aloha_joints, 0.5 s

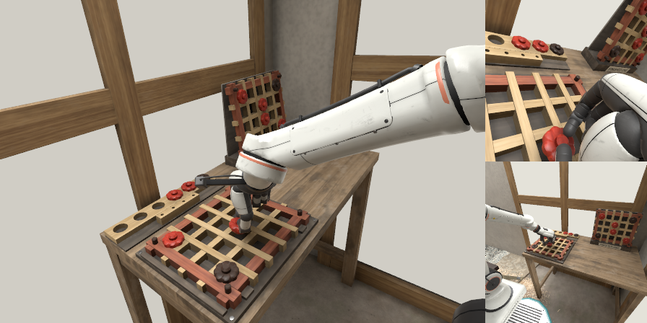R joints 8 -8 127 -55 41 66, 547 -141 71, 9 0 -100, 62 -78 6, 4, tips 24 47 155, 25 83 157, 9 63 93, -15 60 83, -31 58 76. Torso joints 342. Base. Camera 213 332 524, 50 -75 -44, -84 -53 -6
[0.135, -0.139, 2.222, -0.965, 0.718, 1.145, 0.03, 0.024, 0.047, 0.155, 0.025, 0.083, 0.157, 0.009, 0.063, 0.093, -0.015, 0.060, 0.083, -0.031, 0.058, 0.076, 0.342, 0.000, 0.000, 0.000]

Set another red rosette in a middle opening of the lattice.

[0.154, -0.125, 2.235, -0.930, 0.658, 1.103, 0.00, 0.024, 0.051, 0.153, 0.026, 0.079, 0.155, 0.009, 0.063, 0.095, -0.015, 0.060, 0.084, -0.030, 0.058, 0.077, 0.343, 0.000, 0.000, 0.000]
